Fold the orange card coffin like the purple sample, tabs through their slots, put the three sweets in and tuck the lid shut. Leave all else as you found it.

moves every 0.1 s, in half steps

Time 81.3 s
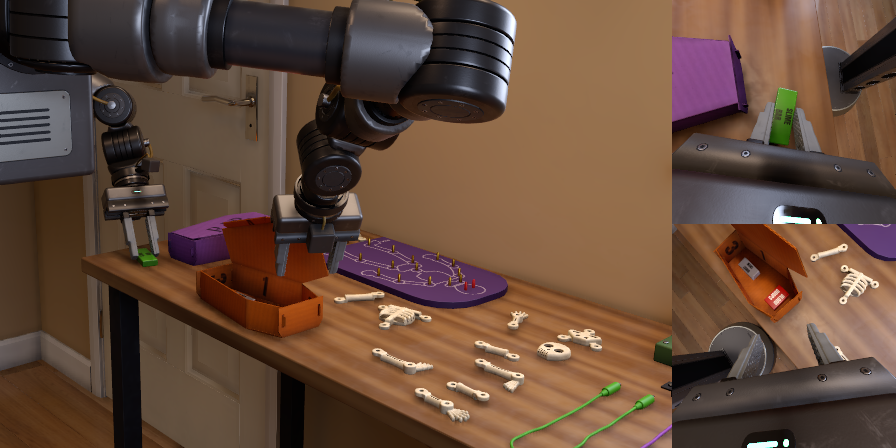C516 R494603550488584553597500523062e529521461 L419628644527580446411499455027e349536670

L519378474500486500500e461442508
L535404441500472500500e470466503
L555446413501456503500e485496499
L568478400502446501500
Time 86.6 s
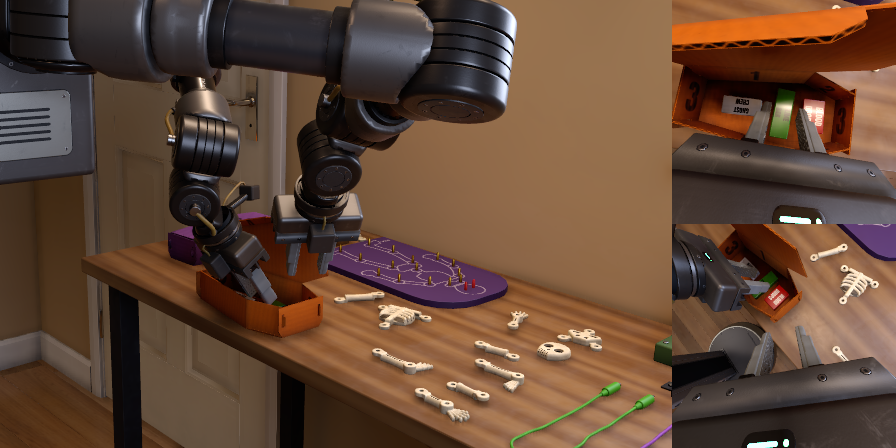C516 R494603550488584553597500523032e529521461 L476623582542583536565500424035e446527604

Re502492505 L457406510502534496500e500392529
L435442529504560495500e473438578
R497492507498494499500 L428478539503568495500e442500634
R491482522498484499500 L442500538500556496500e428524645
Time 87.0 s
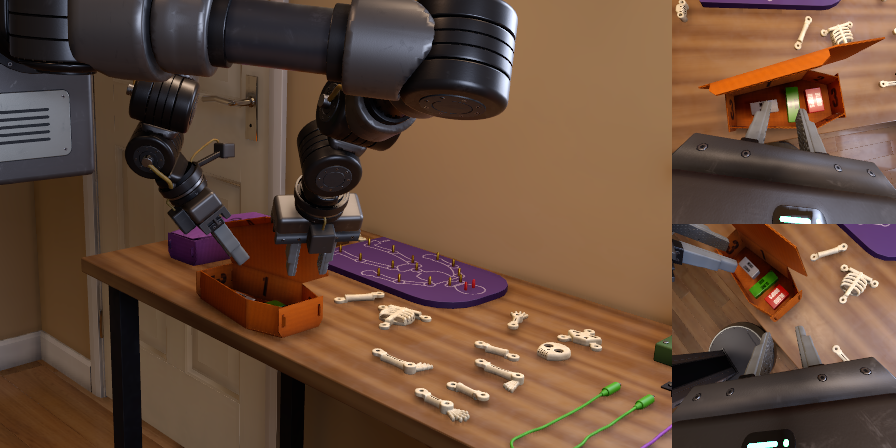C516 R493602550487584553597500524032e529520462 L465610586554581521537500407035e441515618

R488468534500476500500 L458504531500542496500e417534635
R485462535500472500500 L467502522500536496500e397540635
R485462531500472500500 L467502517500534496500
R484466532500472500500 L467500522500534496500
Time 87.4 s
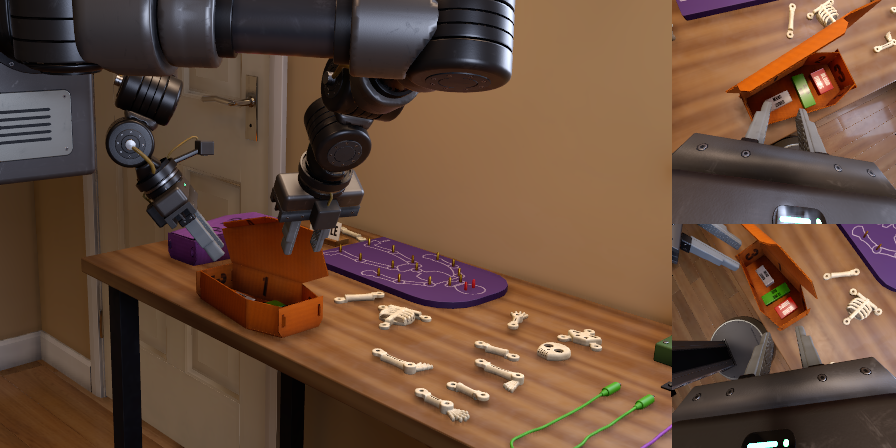C516 R491595556478584550591499541032e530514469 L458611591560580506511499401035e422522645

R484474539499478502500 L469502527498532495500
R486482542500482500500 L474502532499532493500
R487484540500484500500 L475504533499532493500
R488486539502484501500 L476504531497534492500
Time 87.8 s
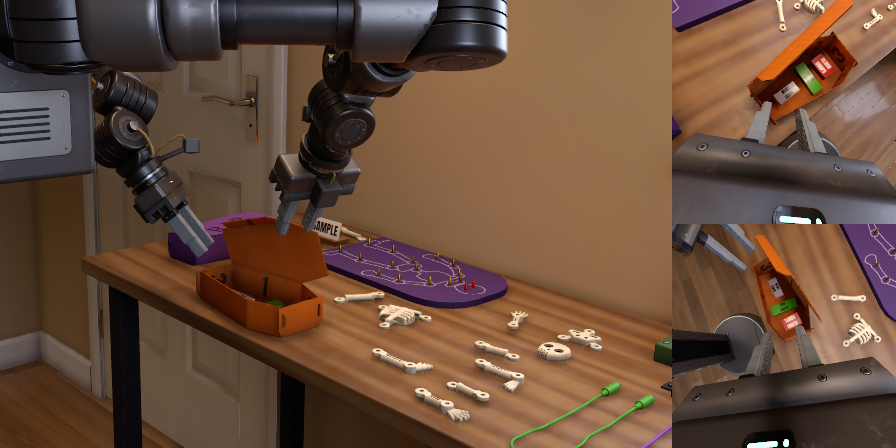C516 R488591564471584546585500553032e530511478 L452611598563578493489499401035e389536664

R490486540502484501500 L477506529497534492500
R485490559502482501500 L469514545495546487500
R481494586502480501500 L463524569493564481500e359490521
R475498608501480503500 L474542572486576473500e402494510
